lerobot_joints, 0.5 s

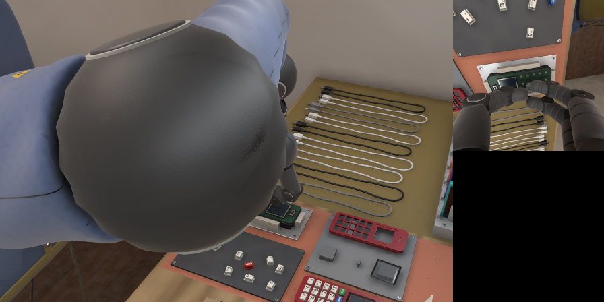R joints 111 6 -93 116 -64 17 41, 496 255 35, -8 24 -97, -96 24 14, 0, tips 0 -12 159, 15 11 161, -15 7 159. Torso joints 484. Camera 709 -463 573, -31 80 -52, 93 37 1
{"j1.pos": 111.3, "j2.pos": 5.8, "j3.pos": -93.4, "j4.pos": 116.1, "j5.pos": -63.7, "j6.pos": 17.1, "j7.pos": 41.0, "grip.pos": 0, "thumb_x.pos": 0.0, "thumb_y.pos": -11.7, "thumb_z.pos": 159.1, "index_x.pos": 15.2, "index_y.pos": 11.4, "index_z.pos": 160.9, "middle_x.pos": -15.2, "middle_y.pos": 7.1, "middle_z.pos": 158.8, "t1.pos": 484.3}

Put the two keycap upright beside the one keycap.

{"j1.pos": 111.1, "j2.pos": 5.7, "j3.pos": -93.2, "j4.pos": 116.3, "j5.pos": -63.7, "j6.pos": 16.5, "j7.pos": 42.9, "grip.pos": 0, "thumb_x.pos": 0.0, "thumb_y.pos": -9.0, "thumb_z.pos": 157.6, "index_x.pos": 15.2, "index_y.pos": 6.6, "index_z.pos": 158.1, "middle_x.pos": -15.2, "middle_y.pos": 7.0, "middle_z.pos": 158.9, "t1.pos": 484.4}
